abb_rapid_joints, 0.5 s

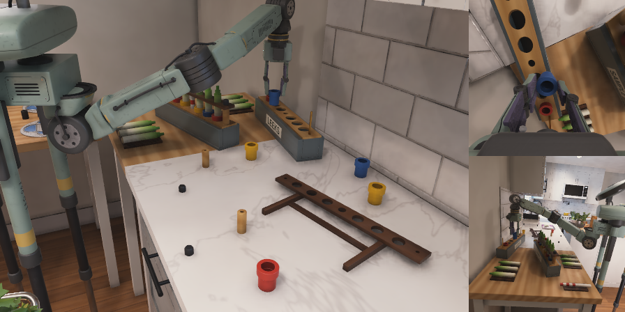R joints 7 115 -85 55 -71 109 -36, 782 243 149, -1 -1 -100, -100 3 1, 37. Torso joints 611. Base. Camera 606 -991 512, 3 90 -44, 100 -3 1
MoveAbsJ [6.9,115.3,-84.8,55.3,-71.1,108.8,-35.7], vmax, fine, tool0;
g_MoveTo 37.1;
Set_torso [611.4];
Set_base [0.0,0.0,0.0];

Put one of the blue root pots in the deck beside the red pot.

MoveAbsJ [-6.1,113.7,-89.1,40.1,-75.1,108.7,-39.7], vmax, fine, tool0;
g_MoveTo 32.5;
Set_base [-0.2,0.0,0.0];
